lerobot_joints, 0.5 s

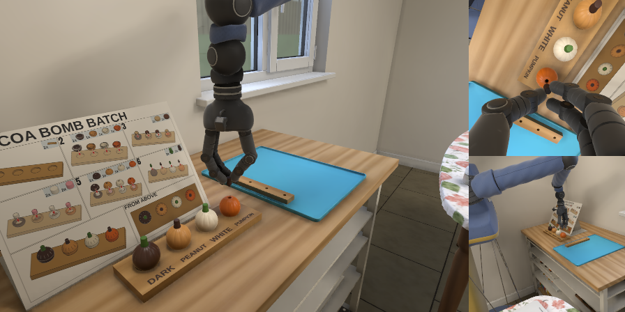R joints 102 9 -114 102 -66 7 142, 690 97 120, 0 -1 -100, 77 64 0, 1, tips 0 -12 177, 15 13 179, -15 10 178. Torso joints 758. Base. Camera 173 450 415, 76 -54 -37, -58 -81 -1
{"j1.pos": 102.3, "j2.pos": 9.0, "j3.pos": -114.2, "j4.pos": 101.6, "j5.pos": -66.5, "j6.pos": 7.1, "j7.pos": 141.6, "grip.pos": 1, "thumb_x.pos": 0.0, "thumb_y.pos": -12.0, "thumb_z.pos": 176.6, "index_x.pos": 15.2, "index_y.pos": 13.1, "index_z.pos": 178.5, "middle_x.pos": -15.2, "middle_y.pos": 9.8, "middle_z.pos": 177.6, "t1.pos": 758.5, "forward.pos": 0.0, "left.pos": 0.0, "turn_left.pos": 0.0}

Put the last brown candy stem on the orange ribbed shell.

{"j1.pos": 100.6, "j2.pos": 8.6, "j3.pos": -115.2, "j4.pos": 100.7, "j5.pos": -65.5, "j6.pos": 5.6, "j7.pos": 141.1, "grip.pos": 0, "thumb_x.pos": 0.0, "thumb_y.pos": -9.5, "thumb_z.pos": 175.7, "index_x.pos": 15.2, "index_y.pos": 9.3, "index_z.pos": 177.3, "middle_x.pos": -15.2, "middle_y.pos": 10.2, "middle_z.pos": 177.5, "t1.pos": 759.1, "forward.pos": 0.0, "left.pos": 0.0, "turn_left.pos": 0.0}
